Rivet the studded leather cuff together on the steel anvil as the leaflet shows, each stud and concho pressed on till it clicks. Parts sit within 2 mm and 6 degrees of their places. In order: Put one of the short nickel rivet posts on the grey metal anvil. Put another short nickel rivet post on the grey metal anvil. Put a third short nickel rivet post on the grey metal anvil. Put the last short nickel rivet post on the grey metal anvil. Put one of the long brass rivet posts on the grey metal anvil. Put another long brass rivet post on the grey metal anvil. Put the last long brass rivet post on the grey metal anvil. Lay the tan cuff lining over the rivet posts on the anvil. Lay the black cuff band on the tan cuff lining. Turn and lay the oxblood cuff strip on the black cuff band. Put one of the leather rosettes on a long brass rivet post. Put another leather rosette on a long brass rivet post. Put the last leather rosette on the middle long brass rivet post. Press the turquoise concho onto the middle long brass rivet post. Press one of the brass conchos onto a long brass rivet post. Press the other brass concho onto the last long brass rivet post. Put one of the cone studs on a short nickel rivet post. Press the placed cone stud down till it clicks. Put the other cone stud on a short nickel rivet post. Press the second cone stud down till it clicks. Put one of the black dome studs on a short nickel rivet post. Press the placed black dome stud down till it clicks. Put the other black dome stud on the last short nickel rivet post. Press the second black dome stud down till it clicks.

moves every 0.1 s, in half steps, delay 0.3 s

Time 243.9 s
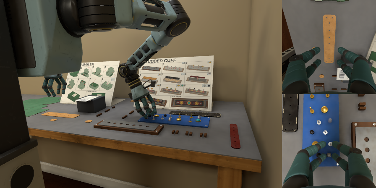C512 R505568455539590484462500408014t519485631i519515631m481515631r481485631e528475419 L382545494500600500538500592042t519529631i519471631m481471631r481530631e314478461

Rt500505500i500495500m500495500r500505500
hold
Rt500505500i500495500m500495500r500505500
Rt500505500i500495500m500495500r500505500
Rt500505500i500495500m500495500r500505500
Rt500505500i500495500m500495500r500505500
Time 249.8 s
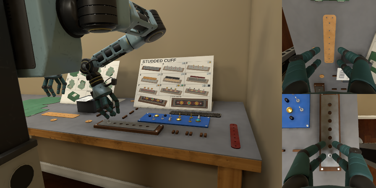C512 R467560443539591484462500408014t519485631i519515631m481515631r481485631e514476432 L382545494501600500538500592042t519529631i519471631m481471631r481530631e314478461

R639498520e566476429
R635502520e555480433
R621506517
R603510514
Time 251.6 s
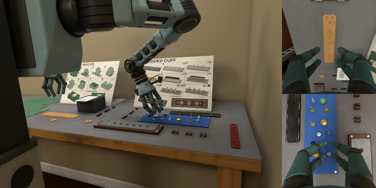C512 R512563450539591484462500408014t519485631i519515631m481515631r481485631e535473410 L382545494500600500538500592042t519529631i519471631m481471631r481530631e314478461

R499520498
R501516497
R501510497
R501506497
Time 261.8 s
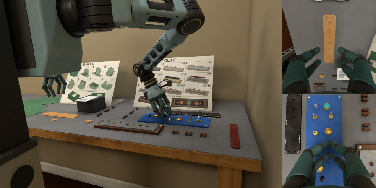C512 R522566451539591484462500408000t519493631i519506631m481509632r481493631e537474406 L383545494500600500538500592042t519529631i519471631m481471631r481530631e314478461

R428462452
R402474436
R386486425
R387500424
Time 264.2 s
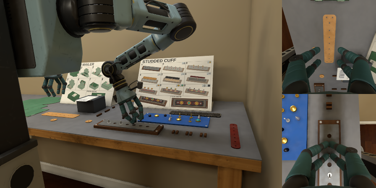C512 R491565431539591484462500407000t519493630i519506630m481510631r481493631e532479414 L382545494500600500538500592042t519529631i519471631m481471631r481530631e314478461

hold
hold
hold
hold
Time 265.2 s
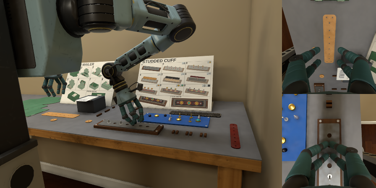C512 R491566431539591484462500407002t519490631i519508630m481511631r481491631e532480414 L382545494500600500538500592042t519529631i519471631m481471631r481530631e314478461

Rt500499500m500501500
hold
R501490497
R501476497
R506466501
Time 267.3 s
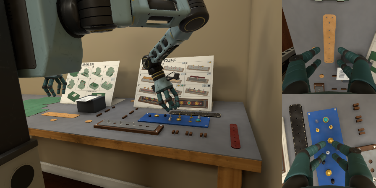C512 R531561451536591477447500415014t519485631i519515631m481515631r481485631e539474403 L383545494500600500538500592042t519529631i519471631m481471631r481530631e314478461

hold
hold
hold
hold
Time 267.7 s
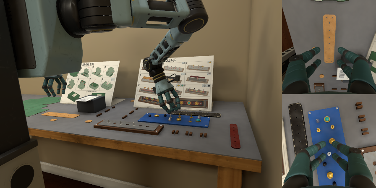C512 R531563452536591478447500415014t519485631i519515631m481515631r481485631e538474403 L383545494500600500538500592042t519529631i519471631m481471631r481530631e314478461

hold
R501510497
R500520496
R498524497
R499520498
R499516498
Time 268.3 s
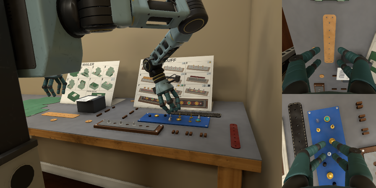C512 R531564452536591477447500415014t519485631i519515631m481515631r481485631e538475404 L383545494500600500538500592042t519529631i519471631m481471631r481530631e314478461

R499512498
R499506498
hold
hold
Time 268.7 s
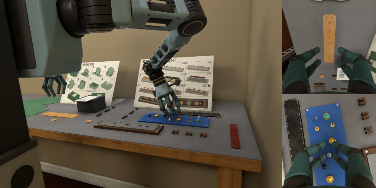C512 R531567451536591477447500415014t519485631i519515631m481515631r481485631e538477405 L383545494500600500538500592042t519529631i519471631m481471631r481530631e314478461

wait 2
Rt500505500i500494500m500495500r500505500
hold
Rt500506500i500494500m500495500r500505500
Rt500506500i500494500m500495500r500505500
Rt500506500i500495500m500495500r500505500
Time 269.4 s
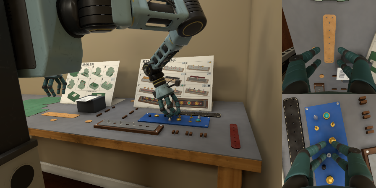C512 R531568452536591478447500415006t519488631i519511631m481512631r481488631e538477405 L383545494500600500538500592042t519529631i519471631m481471631r481530631e314478461

Rm500495500r500505500
R499490498t500502498i500495497m500496498r500504498
R501474497t500503498i500494497m500495497r500505497
R497460495
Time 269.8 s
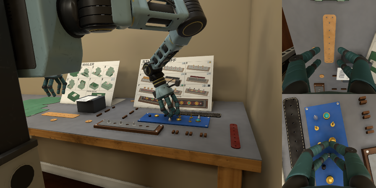C512 R531568452536591478447500415000t519494632i519507632m481509632r481491632e538477405 L383545494500600500538500592042t519529631i519471631m481471631r481530631e314478461

R491456489
R476460472500496500500
R455464453500492500500
R439472435500488500500e510484470
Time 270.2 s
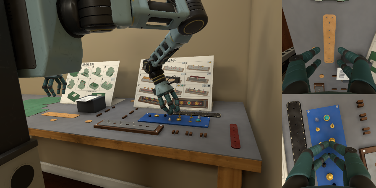C512 R530562451536591478447500415000t519494631i519506631m481508631r481491631e539475403 L383545494500600500538500592042t519529631i519471631m481471631r481530631e314478461

R427482423498486501500
R424492418498486501500t500502498i500496497
R421500417498486501500
R426510421498486501500t500502499i500496498
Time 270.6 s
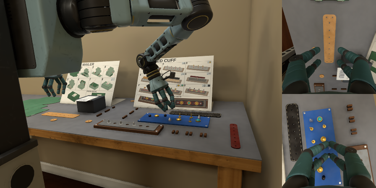C512 R520557441538591481453501412000t519494631i519506631m481508631r481491631e541472398 L383545494500600500538500592042t519529631i519471631m481471631r481530631e314478461

R434518430498488501500
R448524445498492501500e499530503
R465524463498494501500
R480524479
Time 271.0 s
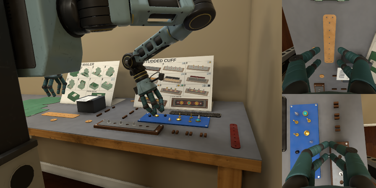C512 R510559430539591483460500409000t519493631i519506630m481508631r481491631e541474396 L383545494500600500538500592042t519529631i519471631m481471631r481530631e314478461

R492520491
R497516495
R499510498
R501506497
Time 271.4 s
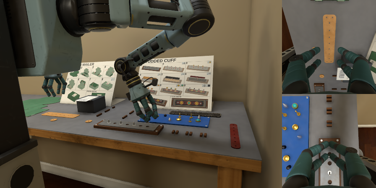C512 R505563425539591484462500407000t519493631i519506631m481508631r481491631e541478397 L383545494500600500538500592042t519529631i519471631m481471631r481530631e314478461

hold
hold
hold
R499500498
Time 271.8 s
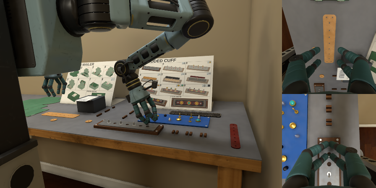C512 R505564425539591484462499407000t519493631i519506631m481508631r481491631e541479397 L383545494500600500538500592042t519529631i519471631m481471631r481530631e314478461

hold
Rt500502499
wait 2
R501500497
R501502497
R501506497
R499510498
R500510500
hold
R499504498i500497498
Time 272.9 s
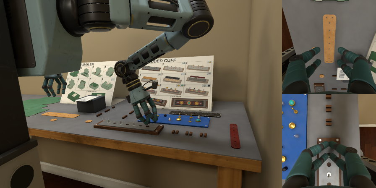C512 R505565425539591483462499408000t519493631i519506631m481508631r481491631e540479398 L383545494500600500538500592042t519529631i519471631m481471631r481530631e314478461

hold
hold
hold
hold
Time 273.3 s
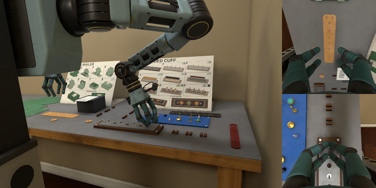C512 R505566425539591484462499408000t519493631i519506630m481508631r481491631e540479398 L383545494500600500538500592042t519529631i519471631m481471631r481530631e314478461

Rt500500499i500498499m500497498r500503498
Rt500496500i500502500m500501499r500499499
Rt500492501i500508501m500505500r500495500
Rt500492501i500509501m500506501r500494501
Rm500506501
Rm500503500
R501490497
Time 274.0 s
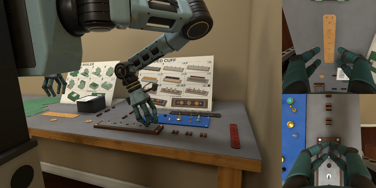C512 R505566425539591484462500408007t519488631i519511631m481511630r481489631e540479398 L383545494500600500538500592042t519529631i519471631m481471631r481530631e314478461

R501476497t500501500i500499500
R507464503i500499500
R516464511
R538468528
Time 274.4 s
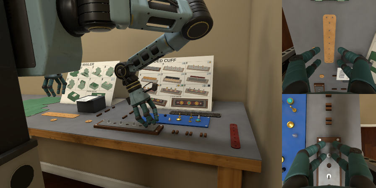C512 R505566425539591484462499407015t519484631i519516631m481515631r481485631e540479397 L383545494500600500538500592042t519529631i519471631m481471631r481530631e314478461

R566474551
R589480568
R601488576502500499500
R605494579e500486504
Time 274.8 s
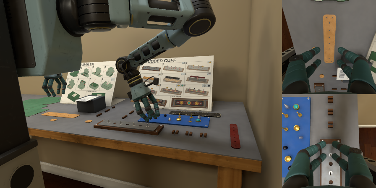C512 R509560428539591484462500408013t519485631i519515631m481515631r481485631e542476394 L382545494500600500538500592042t519529631i519471631m481471631r481530631e314478461

R606500580
R601502576
R590506569
R571510555
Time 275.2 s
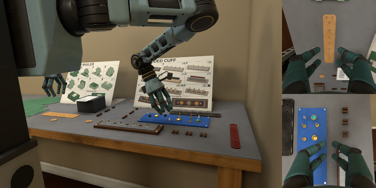C512 R525558440538591483462499408013t519485631i519515631m481515631r481485631e542474393 L383545494500600500538500592042t519529631i519471631m481471631r481530631e314478461

R551514537
R530516522
R513516510
R504514502
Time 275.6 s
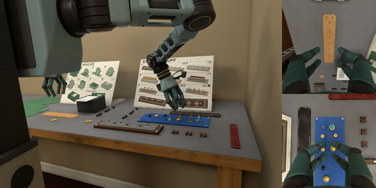C512 R539559452538591483462499408013t519485631i519515631m481515631r481485631e541474397 L383545494500600500538500592042t519529631i519471631m481471631r481530631e314478461

R500510500
hold
hold
hold
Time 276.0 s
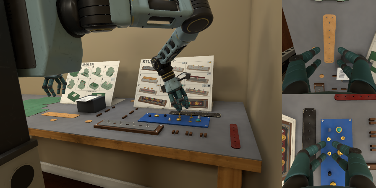C512 R542562454539591484462500408013t519485631i519515631m481515631r481485631e540475398 L383545494500600500538500592042t519529631i519471631m481471631r481530631e314478461

hold
hold
R501500497
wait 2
R498508497
R497516495
R497520495
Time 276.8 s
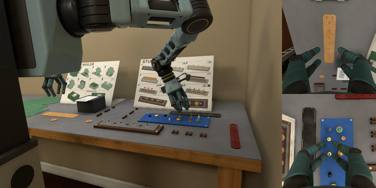C512 R542563454539591484462500408013t519485631i519515631m481515631r481485631e540476398 L383545494500600500538500592042t519529631i519471631m481471631r481530631e314478461

R498520497
R499514498
R499512498
hold
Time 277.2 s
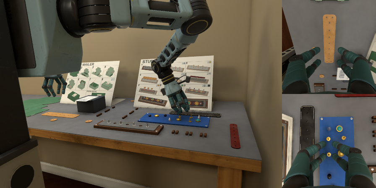C512 R542566453539591484462500408013t519485631i519515631m481515631r481485631e540477399 L383545494500600500538500592042t519529631i519471631m481471631r481530631e314478461

hold
hold
hold
hold
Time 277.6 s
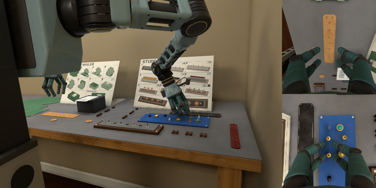C512 R542567453539591484462500408013t519485631i519515631m481515631r481485631e540477400 L383545494500600500538500592042t519529631i519471631m481471631r481530631e314478461

Rt500505500i500495500m500496501r500506500
R500498500
Rt500505500i500495500m500496500r500506500
Rt500505500i500495500m500494500r500506500
Rt500505500i500495500m500494500r500506500
Rt500504500i500495500m500499500r500501500
Rt500502498i500496498m500495497r500506497
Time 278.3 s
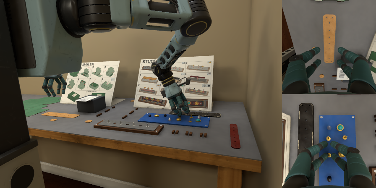C512 R542567454539591484462500408003t519491631i519510631m481511631r481491631e540477400 L383545494500600500538500592042t519529631i519471631m481471631r481530631e314478461

hold
R499490498
R499474498t500502499
R493460497
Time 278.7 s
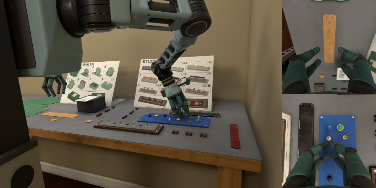C512 R542567454539591484462500408000t519493631i519507631m481510631r481493631e540477400 L383545494500600500538500592042t519529631i519471631m481471631r481530631e314478461

R481454493
R453456489e502482499
R416462481e497484511
R383472478e491490527
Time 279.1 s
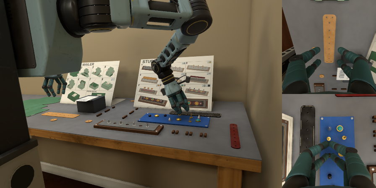C512 R541563454539591484462500407000t519493630i519507630m481510631r481493631e540476398 L383545494500600500538500592042t519529631i519471631m481471631r481530631e314478461

R366484472e485498540
R359492469e479502553
R358498468
R356500469
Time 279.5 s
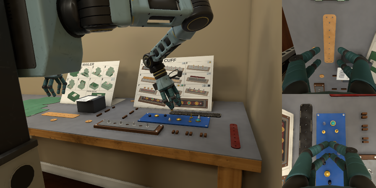C512 R528557451539591485462501407000t519493630i519507630m481510631r481493631e540473401 L383545494500600500538500592042t519529631i519471631m481471631r481530631e314478461

R356500469
R356502469
R356502469
R365508471
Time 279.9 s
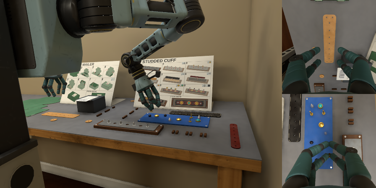C512 R501557446540590485462501407000t519493630i519507630m481510631r481493631e534475411 L383545494500600500538500592042t519529631i519471631m481471631r481530631e314478461

R378516474e427528573
R405524479
R434528484
R463526490
